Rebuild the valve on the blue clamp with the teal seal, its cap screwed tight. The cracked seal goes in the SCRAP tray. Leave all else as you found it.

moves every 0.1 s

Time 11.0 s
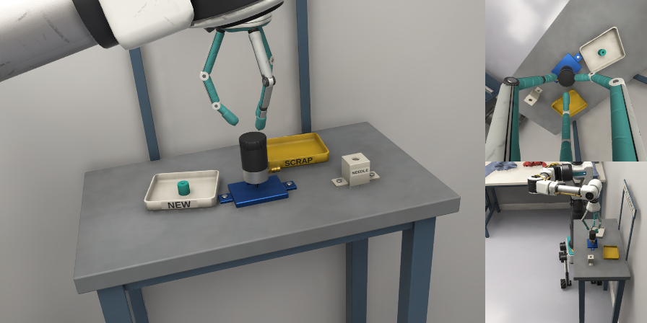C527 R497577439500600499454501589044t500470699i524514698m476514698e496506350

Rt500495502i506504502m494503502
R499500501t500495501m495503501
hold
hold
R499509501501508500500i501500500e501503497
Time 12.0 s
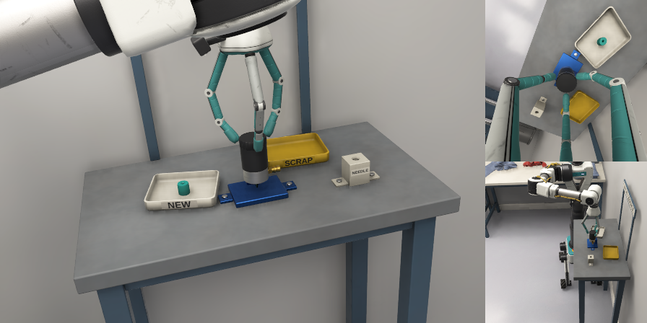C527 R497585439500600500479500598047t500470700i526514700m474515699e497508350

Rt500505500i495498500m504498500
R498502500t500505500i496498500m504498500
Rt500501500i499500500m504498500
Rt500511496i485491495m513492496
Rt500523492i472483489m526485490
Rt500526491i468481486m529483487
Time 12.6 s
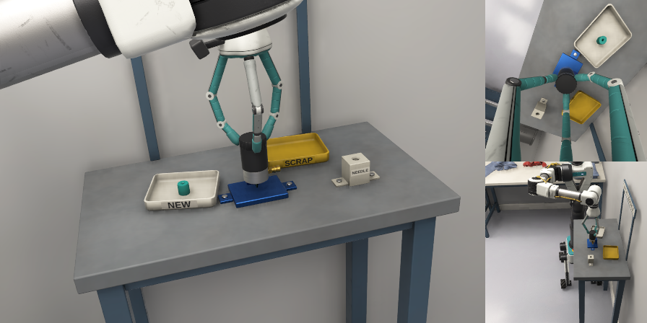C527 R497586439501600500481500598038t500474699i522513699m479513699e497509350

R499499501500495500500t500529490i464478484m534480485
R499499501500486500500t500530490i463477483m535479484
R499499501500473500500i462477483m536478484
R499499501500460500500i463475483m537480484
R500499501500448500500i466473483m539483483
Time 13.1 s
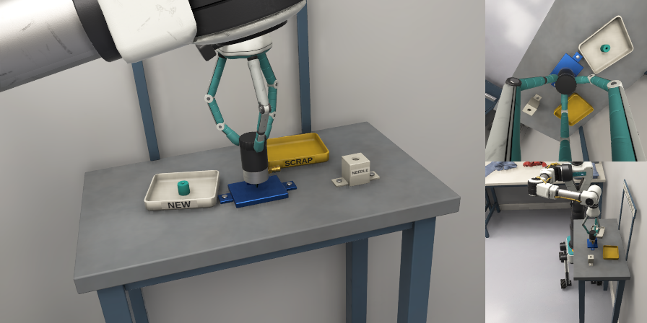C527 R497586439500600500458500591037t500475698i517517698m475508699e497510350

R501499501500438500500t500529490i472471485m540488484
R501499502500432500500t500527491i475470486m540491485
R500499502500429499500t500526491i476470486m539491486
R499499501500428499500i471473485m535487486
R498499500500428499500t500527491i465474484m534483486
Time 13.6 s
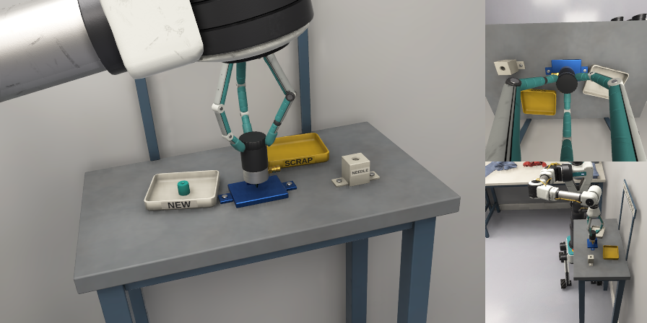C527 R497586440500600500402500521037t500476698i524512699m482514698e498513350

R498499499500428499500t500529490i461474481m533480484
R499499499500428499500i460474481m534480484e501505498
R499499499500428499500i462474482
R500499499500429499500m536481484
R500499499500429499500i462472481
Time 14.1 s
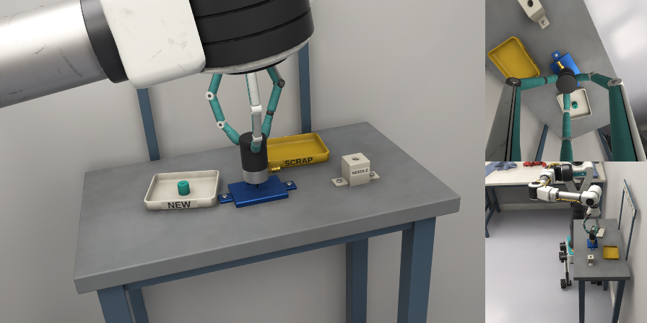C527 R497586439500600500431500428037t500476698i523513699m480513698e498516350

R500499500500429500500
R501499500500428500500
R501499500500428499500
R501499500500428499500
R501499501500429499500e500502499
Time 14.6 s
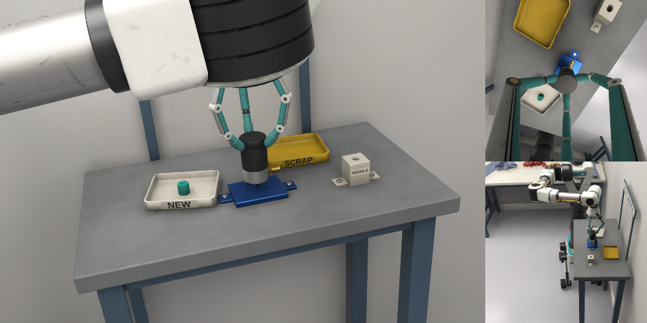C527 R497586439500600500525500403037t500475698i523513699m480513698e499518350

R501499501500429500500
R501499501500429500500
R501499502500428500500
R500499502500428500500
R500499502500428500500
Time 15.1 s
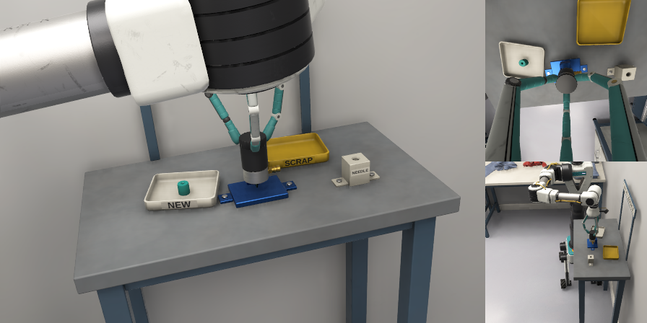C527 R497586439500600500595500470037t500475698i523513699m480512698e499520351

R500499502500428500500
R499499502500428500500
R499499502500429500500
R499499502500429500500
R498499502500429500500
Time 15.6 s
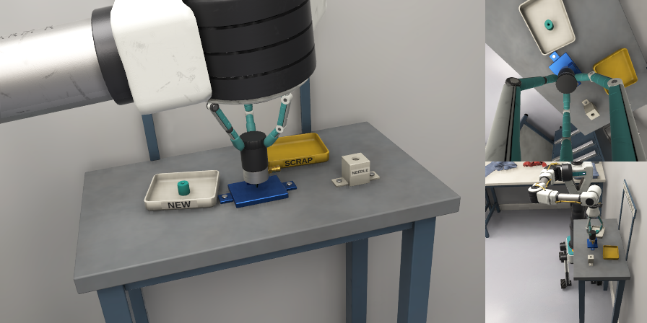C527 R497586439500600500576500565037t500475698i523513699m481513698e499522351

R498499502500441500500t500515496i480486493m518490494
R498499502500463500500t500499500i499500500m500500501
R498499502500496500500i501500500m499500500e500498499
R498499501500529500500t500499500i502500500m499501500
R498499501500554500500t500499500i502500500m500501499
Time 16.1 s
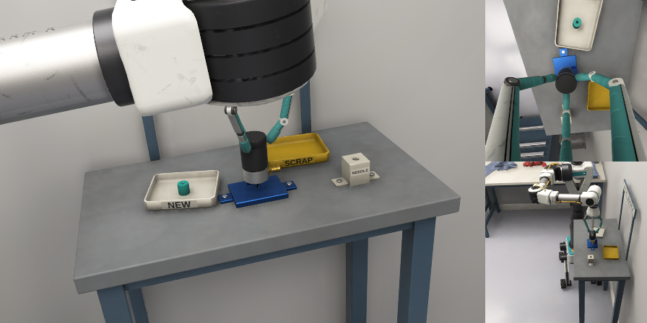C527 R497586439500600500546500589042t500472698i525513699m478514699e499522351

R498499501500567500500t500498500i502501500m499501500
R499499500500571500500i502501500
R499499500500572500500m499500500
R499499500500573500500t500501500m499500499
R499499500500573500500i500501500m498501500e500496497
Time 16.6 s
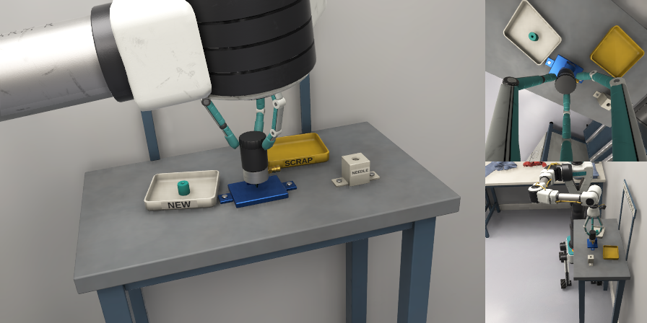C527 R497586439500600500597500522046t500470699i527515699m477515699e499521351

R499499501500573500500t500500501m498501500
R498499501500573500500t500499500
R498499501500573500500t500499500i501500500m499500500
R498498501500573500500t500499500m498500500
R499498500500572500500t500499500
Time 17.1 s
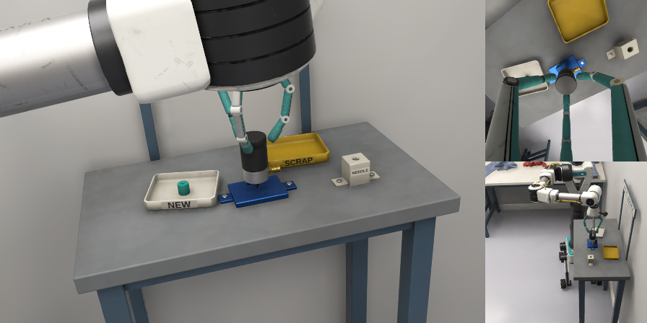C527 R497586439500600500561500421048t500470699i527515699m474516699e499519351

R499499500500572500500t500498501m498500501
R499499500500573500500e499493499
R499499501500573500500i500501500
R499499501500573499500
R499499501500573499500
